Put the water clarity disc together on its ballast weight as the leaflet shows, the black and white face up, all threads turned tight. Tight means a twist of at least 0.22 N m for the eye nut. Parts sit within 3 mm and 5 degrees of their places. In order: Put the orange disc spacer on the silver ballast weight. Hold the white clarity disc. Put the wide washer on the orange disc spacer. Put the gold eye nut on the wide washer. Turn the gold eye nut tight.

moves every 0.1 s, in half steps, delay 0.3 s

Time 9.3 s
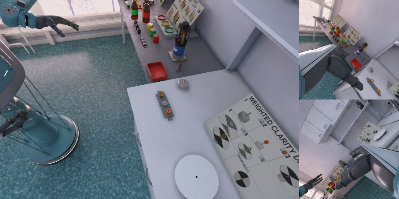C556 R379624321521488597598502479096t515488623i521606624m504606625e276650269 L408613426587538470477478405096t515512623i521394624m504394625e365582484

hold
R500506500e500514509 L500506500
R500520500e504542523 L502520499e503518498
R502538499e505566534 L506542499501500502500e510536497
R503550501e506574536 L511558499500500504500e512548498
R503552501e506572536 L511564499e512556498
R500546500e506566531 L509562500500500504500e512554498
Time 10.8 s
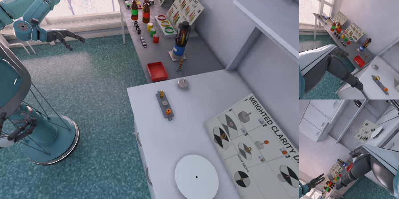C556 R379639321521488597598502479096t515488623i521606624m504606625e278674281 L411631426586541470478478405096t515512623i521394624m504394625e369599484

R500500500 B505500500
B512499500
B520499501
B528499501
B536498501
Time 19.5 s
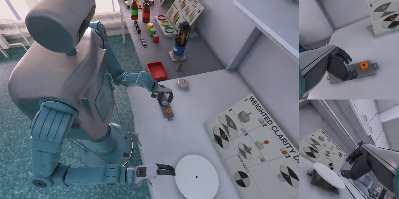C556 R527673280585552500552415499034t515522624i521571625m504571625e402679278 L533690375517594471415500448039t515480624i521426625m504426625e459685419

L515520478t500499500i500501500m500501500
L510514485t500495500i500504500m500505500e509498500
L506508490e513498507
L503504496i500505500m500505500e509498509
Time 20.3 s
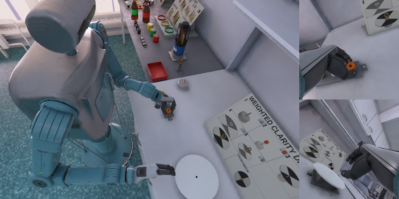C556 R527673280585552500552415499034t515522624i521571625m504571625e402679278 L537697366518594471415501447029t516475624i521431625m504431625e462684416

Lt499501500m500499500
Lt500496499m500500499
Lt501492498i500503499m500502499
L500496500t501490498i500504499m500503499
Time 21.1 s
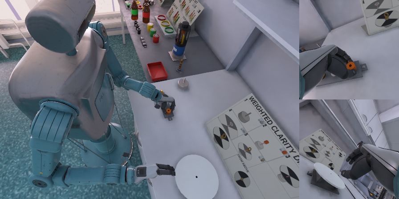C556 R527673280585552500552415499034t515522624i521571625m504571625e402679278 L537697367518594471415501447022t516472624i521436625m504436625e462684416

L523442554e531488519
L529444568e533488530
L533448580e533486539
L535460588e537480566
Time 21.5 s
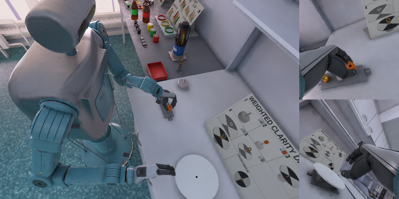C556 R527672279585552500552415499034t515522624i521571625m504571625e402679278 L539689370519594471415501447021t515473624i521436625m504436625e467683418

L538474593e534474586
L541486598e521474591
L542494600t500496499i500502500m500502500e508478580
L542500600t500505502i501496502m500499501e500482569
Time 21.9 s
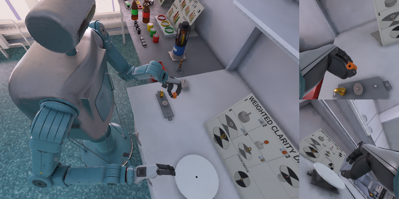C556 R527673279585552500552415499034t515522624i521571625m504571625e402679278 L545679386518594471415501448021t515472624i521437625m504436625e474679427

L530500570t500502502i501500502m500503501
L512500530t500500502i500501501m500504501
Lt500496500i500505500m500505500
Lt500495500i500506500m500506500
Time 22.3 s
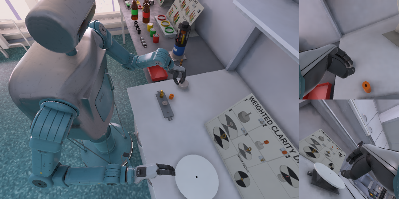C556 R527673280585552500552415499034t515522624i521571625m504571625e402679278 L554677407518594471415500448012t515466623i521440624m504439625e477675444

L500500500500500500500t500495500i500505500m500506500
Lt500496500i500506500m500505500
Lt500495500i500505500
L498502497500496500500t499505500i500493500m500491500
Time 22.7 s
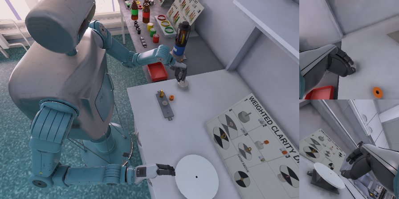C556 R527673279585552500552415499034t515522624i521571625m504571625e402679278 L556677411518594471415501448007t516465624i521443626m504444626e476674446

L495504491500492500500t499512500i500483501m500486500
L490510483501482502500t500517500i500481500m500485500
L488516475502472503500t500514500i500486499m500485500
L484520468502464503500
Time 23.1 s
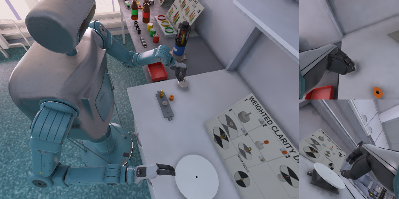C556 R527673280585552500552415499034t515522624i521571625m504571625e402679278 L556677411519594471415500447000t515461625i521447626m504447626e476674446

L483520466502462503500
L480520465502460503500
L480522465504460503500
L482522464504460503500e496508427
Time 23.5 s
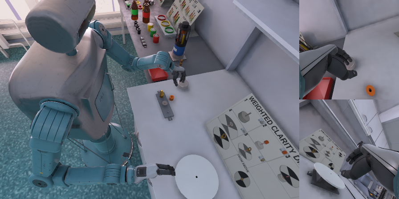C556 R527673279585552500552415499034t515522624i521571625m504571625e402679278 L553680406522595476427499432036t515478625i521427625m504428625e477676438

L484522463502462503500e481510401
L482524464502464503500e473508398
L481526470502468503500e473504419
L484532479502476503500
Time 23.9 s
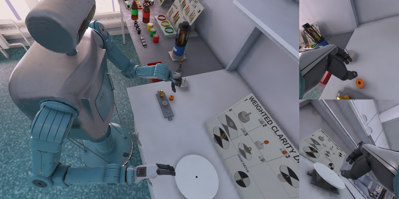C556 R527673280585552499552415499034t515522624i521571625m504571625e402679279 L550685399526595484449500414039t515480625i521426625m504426626e477678425

L487538489501488502500e486504492
L490540494502496499500e492508518
L494538497e497506527
L496530497500500500500t500493500i500505500m500505500e502504524
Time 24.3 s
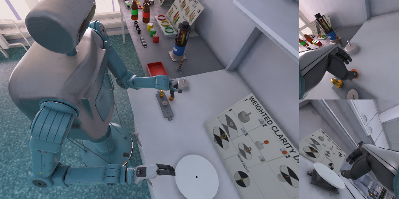C556 R527673279585552500552415499034t515522624i521571625m504571625e402679279 L546690393526596491470500405039t515480625i521426625m504426626e472679408

L497520499e504502519
L500510500t500494500i500505500m500506500e504500511
Lt500495500i500505500m500506500
Lt500495500i500505500m500506500
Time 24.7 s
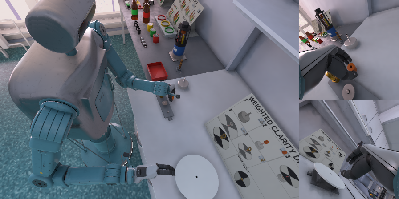C556 R527672280585552500552415499034t515522624i521571625m504571625e402679278 L544698392527596493472501404036t515478625i521427625m504427626e471680412

Lt500498500i500505500m500506500
Lt500497499i500501499m500501499
Lt501491497i500503498m500501498
Lt501486496i499505498m500502498
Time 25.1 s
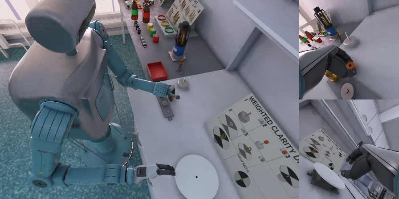C556 R527673279585552500552415499034t515522624i521571625m504571625e402679278 L544699392527596493472500404023t515472625i521433626m504434626e472680414

Lt501488497i499506499m500504499
L500498500t500492498
L500492500t500494499i500505499m501504499
L502478503e500500488
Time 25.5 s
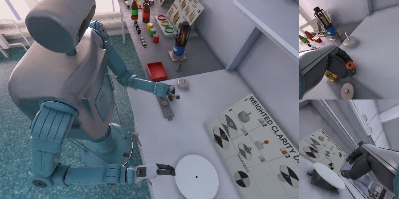C556 R527673280585552500552415499034t515522624i521571625m504571625e402679278 L544699392527596492472500404022t515470624i521434625m504434625e472680414

L505462509500504500500t500493498e497498479
L508448518500510500500m500503499e499496482
L514434529500518500500e509494495
L523432545500524500500e523492517
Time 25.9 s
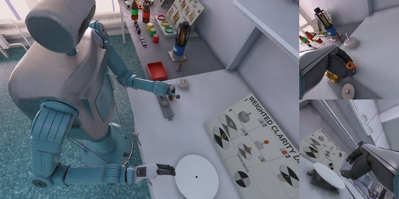C556 R527673280585552500552415499034t515522624i521571625m504571625e402679278 L545697393527596492472500404022t515471624i521434625m504434626e472680413

L530436559500528500500e532490541
L538452573502532499500e533488571
L544470583502534499500e524488585
L545484589500534500500e514490582
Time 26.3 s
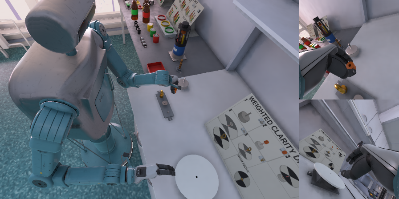C556 R527673279585552500552415499034t515522624i521571625m504571625e402679278 L547684399525596489461500408022t515471624i521434625m504434626e474679412

L542494584500530500500e508488580
L535498567500524500500t501491498i500505499e505488566
L525500548499516498500t501490497i500506498m500504498
L513500527499510498500t501491498i500505499
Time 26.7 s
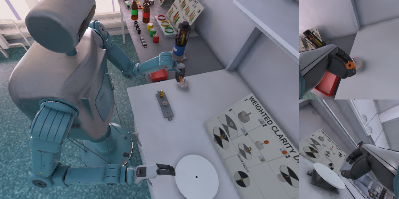C556 R527672280585552500552415499034t515522624i521571625m504571625e402679278 L556677415522596484440500420022t515471624i521434625m504434626e479677428

Lt501493498i499504499m500503499
L501500502
hold
Li500504499
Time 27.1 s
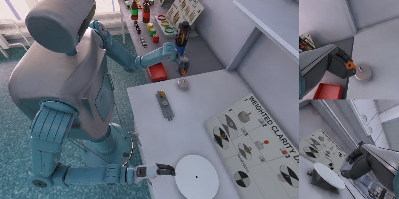C556 R527673280585552500552415499034t515522624i521571625m504571625e402679278 L562677426520596481430500429021t515471624i522435625m504434625e480675438

R500502500
R502512499 L504502495
R506526499 L510504490503500501500
R513548495 L517506481504500500500
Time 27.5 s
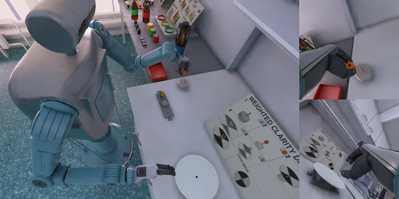C556 R527673280585552500552415499034t515522624i521571625m504571625e402679278 L562677426520596481430500429022t515471624i521434625m504434625e480675438

R519564494 L521510477
R526568493 L516516480502500499500
R534562495 L509522488502500499500
R545544498 L504532495
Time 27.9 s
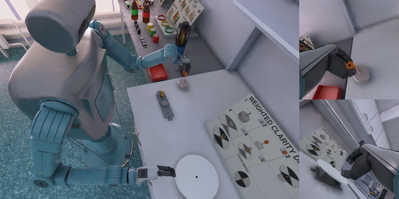C556 R529680279585552499552415499034t515522624i521571625m504571625e403679278 L564678423520596482430501429022t515471624i521434625m504434625e481674436

R552528499 L502540499
R552514499 L500544500
R547506499t500503500i500498500m500498500 L500542500t500495499i500503499
R535502501t500505500i500496500m500496500 L500530500t500498500i500501500m500501500
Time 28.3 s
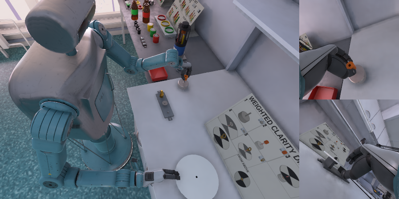C556 R537691278585552500552415499034t515522624i521571625m504571625e410681278 L566684421520597483430502429022t515471624i521434625m504434625e481675434

R523500501t500505500i500496500m500496500 L500518500t500501500i500499500m500499500
Rt500504500i500496500m500496500 Lt500501500m500498500
Rt500504500i500496500m500496500 Lt500502500i500498500m500498500
R500500500t500499500i500496500m500496500 Lt500502500i500497500m500497500
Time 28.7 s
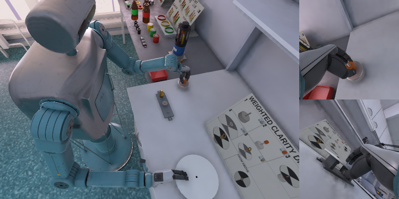C556 R546693278585552500552415499028t515526624i521568625m504568625e420683278 L566691421520597483430502429023t515472624i521434625m504434626e477677434

Ri500495500m500496500 Lt500506500i500494500m500494500
Ri500495500m500496500 L500496500t500507500i500494500m500493500
Ri500495500m500496500 L498490501t500506500i500495500
Ri500495500m500495500 L497476504t500504500
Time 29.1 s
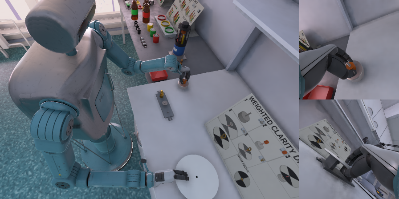C556 R546693278585552500552415499021t515528624i521564625m504563625e422684278 L566692421520597483430502429028t515474624i521431625m504431626e477677434

Ri500495500m500495500 L495462507
Ri500495500m500495500 L491452509
Ri500499500m500495500 L490448510
Rt501509498i500495498m500498499 L491456509e516488512
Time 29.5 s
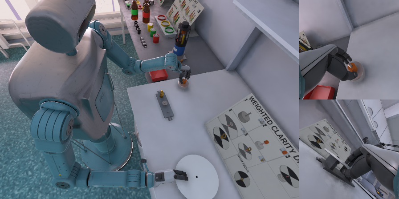C556 R546692278585552500552415499017t515526624i521558625m504558625e422684278 L566688421520596483430502429041t515481624i521425625m504425626e477677434

Rt502525492i499486493m500494496 L494470506
Rt504537484i498477488m501489493 L497486502
Rt504535484i498475487m501485492
Rt503527488i498474486m501483491
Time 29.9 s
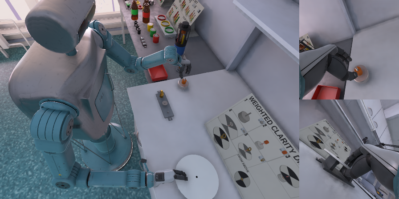C556 R546692278585552500552415499012t516529624i521555625m504556626e422684278 L564678423520596483430503429042t515482624i521425625m504425626e480675436

R500510500
hold
Lt500501500i499498500m500501499
Lt500507502i498491502m501510495
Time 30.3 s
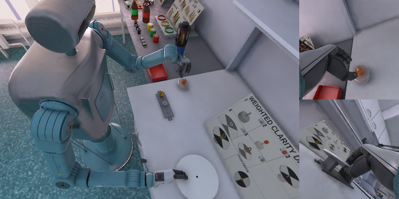C556 R546691278587550499550413500004t516537622i521554625m508557625e422684278 L564677424520596483430502429042t515482624i521425625m504425626e481674436

Lt500518501i496480501m501523480
Rm496483490 Lt500525499i495475498m502528461
Lt501523497i496480496m502519457
Lm501507473
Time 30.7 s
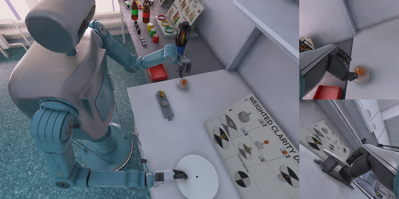C556 R546691278587549499549413499004t516537622i521554625m509557625e422684278 L564677424520596483430502429046t515486625i520418627m504432622e481674436

Rt505527488m502484492 Li499496499
R500512496500502509500 Li500499500m500501497
hold
hold
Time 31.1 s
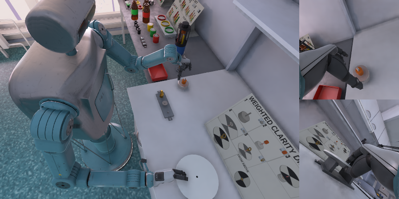C556 R546691278587549500549413500004t514537622i520554625m502556625e422684278 L564677424520596483430502429071t515511623i515395623m506456577e481674436

Lm500500499
hold
R500510500 L498500497t500489502i500511502
R500506500 L493500492503504501500t500484501i500517500
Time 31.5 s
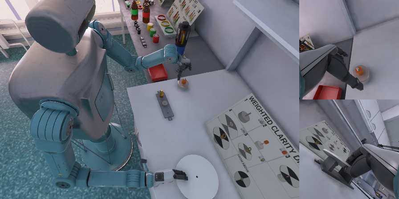C556 R546691278587549499549413500003t516537622i521554625m505556625e422684278 L564677424520596483430502429072t516512623i515394624m506457575e481674436

R500500500501500506500 L485500481504508500500t500485498i500515496
R502492499502500503500t503526488m500484491 L473500472504512500500t500489492i500512489
R502482499501502502500 L461500460507516501500t500489486i501511484
R500472500500502500500 L455500452507518501500t500490486i501509488
R499464498500502500500 L451502449509520500500t500495491i500503493
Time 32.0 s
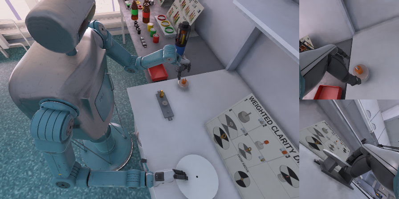C556 R546690278587549499549413500003t516537622i521554625m505556625e422684278 L562677422520597484428503431049t516497624i515411624m506457574e480675436

R499454498501500497500t504530486i498476487m496484491 L450502448509522500500t499499497i499499500
R497448499502500495500 L451504449510524501500t500496498i500502499m500500499
R497446499499500494500 L454508450510526501500t500498499i500501500m500499500
R496444500499500494500t506531485m499485492 L453512453512530500500t500499500m500499500
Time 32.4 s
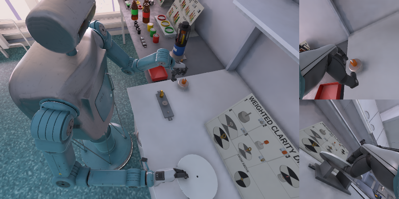C556 R547685278588548498548412499000t515536622i520550624m509552623e421684279 L553677413518597487420507441030t516485609i516423608m506457574e476678435

R496440500501500493500 L453512453513532502500t501495499i501504499m500500498e482506512
R496440500501500493500 L456514454514534501500t500500499i500500499m500501500e487504514
R497442499501500493500 L457516455514534501500i500499500e485504511
R498446501t506529486i497475485m501486491 L459516456512530500500e486506508
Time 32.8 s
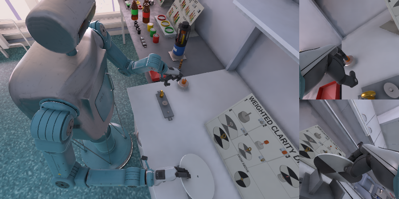C556 R546674278590544498544410499000t514537622i521550624m505552624e421684278 L543679402517598492410512458028t516483607i516424608m506456574e471680435

R498454501499500494500 L462512461510528501500t500501500
R497466499 L472510470509522500500
R497476499500500496500 L482506480506514499500
R498486501 L490504490503508501500
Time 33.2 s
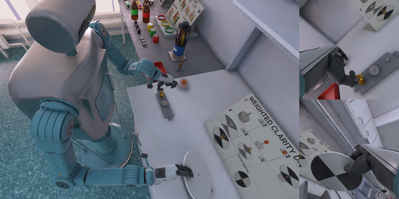C556 R546662278591541499541409499000t515538622i521551625m504552624e423684278 L533682393515599498403514482027t516482606i516424607m506457574e468681437

L495502496
Rt505528487
hold
hold
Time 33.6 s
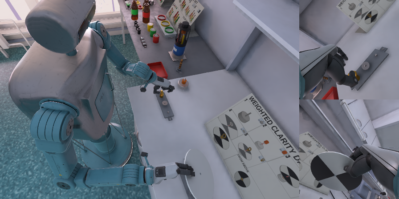C556 R545656278592539499539408499000t515538622i521551625m504552624e424684277 L529683388515599501401515494027t516483606i516424607m506457574e467681438

L503506498499500503500
L506514494500500504500
L510524490500500509500
L515534485498500513500
L515540482499500514500
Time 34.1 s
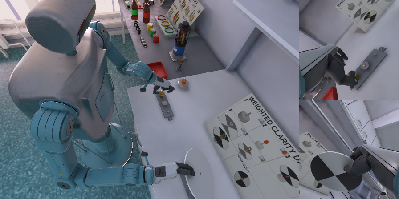C556 R545656278592539499539408499000t515538622i521551625m504552624e424684277 L529684388514599501401514495027t516483606i516424607m506457574e467681438

L515542482499500514500
L511540482499500510500
L508536486499500507500
L503530489
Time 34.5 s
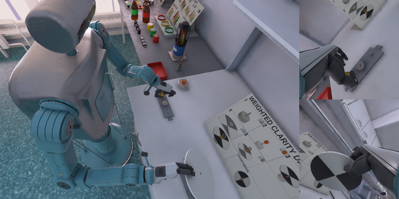C556 R545656278592539499539408499000t515538622i521551625m504552624e424684277 L531691385506600501400506494027t516483606i516424607m506457574e468682434

L502524495t500497500i500503500
L499518498t501495500i501505500
L500510500
Lt501497500i501505500
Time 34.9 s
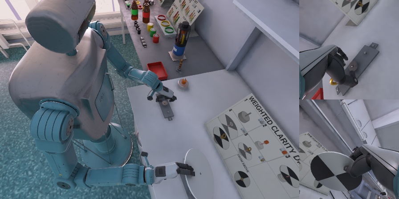C556 R545656278592539499539408499000t515538622i521551625m504552624e424684277 L533698382500600500400500494027t516483606i516424607m506457574e468682432

Li500505500
Rt505527488i497474485m501485490 Lt500499500i500505500
Lt499504500i500505500
Re499498494 Li500502500
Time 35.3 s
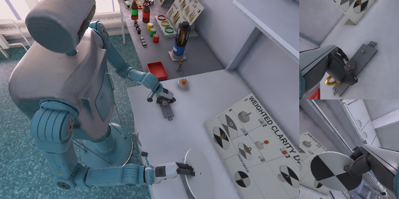C556 R545656278592539499539408499000t515538622i521551625m504552624e424684277 L533701382500600500400500494020t517478606i517429607m506457574e467683432

Re498494485 Lt500498499i500501499
Re497492479 Lt501494499i501502499m500500498
Re496490477 Lm500500497
Re497490479 Li500503499m500500497
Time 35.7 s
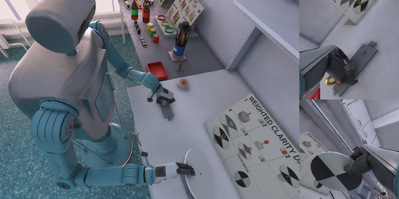C556 R545656278592539499539408499000t515538622i521551625m505551624e424684277 L533701382500600500400500494020t516480607i517434608m506457574e467683432

Re499490478 Lt500496499i500505498m500500497
Re498488476 Lt500495499i501506498m500500497
Re499486473 L500502500t500495498i501507498m500500497
Re500484470
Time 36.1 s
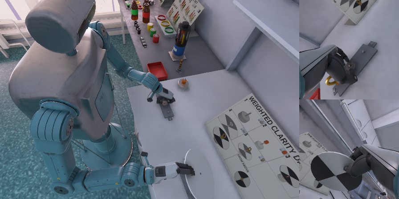C556 R545656278592539499539408499000t515538622i521551625m505551624e423682272 L533700382500600500400500494017t517476607i518433608m506457571e467682432

Re500482468 Lt500494497i501508497m500500497
Re502478462
Re502472455 Lm500500497
Re506462446
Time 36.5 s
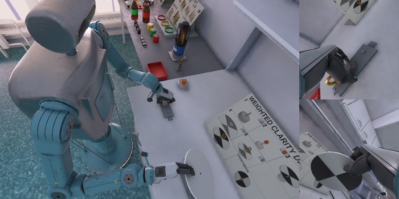C556 R545656278592539499539408499000t515538622i521551625m505551624e423679267 L533700382500600500400500494016t517476607i517433608m506457568e467683432

R500498504504502500500i497473484m500484489e509462451
R500496516512504500500 Lm500499499
R499494535523506501500
R498492558540510503500
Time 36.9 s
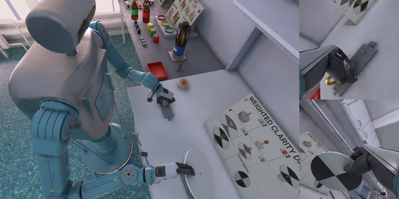C556 R545657278592539499539408499000t516538622i521551625m505551624e423673257 L533700382500600500400500494016t517476607i517433608m506457564e467683432

R497490582557512503500e532556578
R498490599567514501500e536568617 Lm500499499
R499490608573512500500e535566648
R500492610578510500500e538548642 L500498500
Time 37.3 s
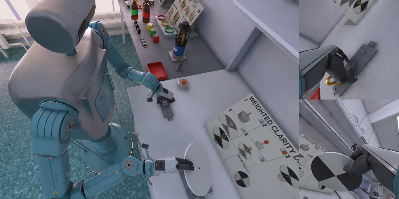C556 R545656285592540501539410482000t515538622i521551625m505551624e427674258 L533700382500600500400500494017t517476607i517433608m506456563e467682432

R501496609579506502500e547524604 L500490500
R506502609578502504500e558506571 L500476500499500503500e519490501
R509506610579498506500e564496553 L500462500498500508500e535482506
R511510611579494511500e568490544 L497452506499500514500e546476504
